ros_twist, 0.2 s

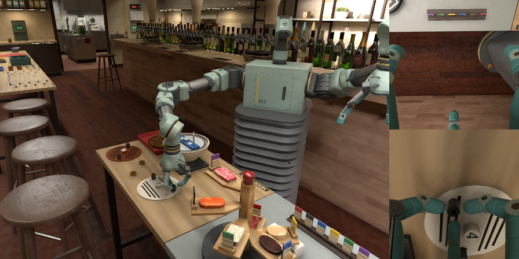R 590 -237 803, 0 0 -100, 58 -82 0, 29, tips 0 -23 133, 20 11 132, -19 11 133. L 527 364 1141, 0 0 -100, 0 -100 0, 142, tips 0 82 147, 71 -41 147, -71 -41 147. Base. Camera 1375 259 1411, -82 -43 -37, -46 89 0

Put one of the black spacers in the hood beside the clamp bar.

right_twist: {linear: {x: 0.000, y: -0.001, z: -0.037}, angular: {x: 0.00, y: 0.00, z: 0.00}}
right_gripper: {position: 0.029}
right_thumb: {thumb_x: 0.000, thumb_y: 0.000, thumb_z: 0.000}
right_index: {index_x: 0.000, index_y: 0.000, index_z: 0.000}
right_middle: {middle_x: 0.000, middle_y: 0.000, middle_z: 0.000}
left_twist: {linear: {x: 0.000, y: 0.000, z: 0.000}, angular: {x: 0.00, y: 0.00, z: 0.00}}
left_gripper: {position: 0.142}
left_thumb: {thumb_x: 0.000, thumb_y: 0.000, thumb_z: 0.000}
left_index: {index_x: 0.000, index_y: 0.000, index_z: 0.000}
left_middle: {middle_x: 0.000, middle_y: 0.000, middle_z: 0.000}
cmd_vel: {linear: {x: 0.000, y: 0.000}, angular: {z: 0.00}}
